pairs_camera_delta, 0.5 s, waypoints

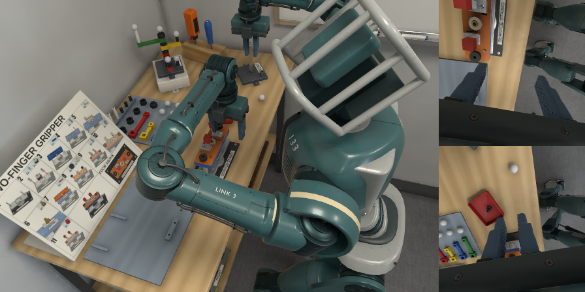R 105 -309 1156, 10 66 75, 93 20 -30, 18. L 24 -41 969, 9 65 75, 90 27 -35, 70. Base. Camera 931, -10 -65 -75

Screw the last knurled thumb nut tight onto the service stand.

R: position x=+0 y=+0 z=+0 | L: position x=+3 y=+7 z=-10 rotation rx=-0.2 ry=+0.2 rz=+0.0
